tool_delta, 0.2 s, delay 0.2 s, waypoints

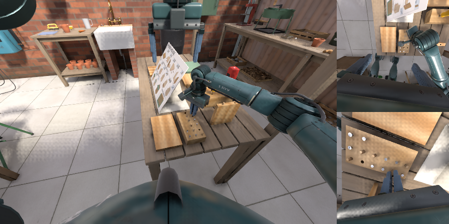R 127 432 444, 0 100 -1, -70 0 71, 6. L 20 134 373, 0 100 0, 100 0 0, 110. Base. Head 0 44. Camera 501, 0 70 72, 100 0 0

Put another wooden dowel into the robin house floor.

R475474429499495487494 B500500500
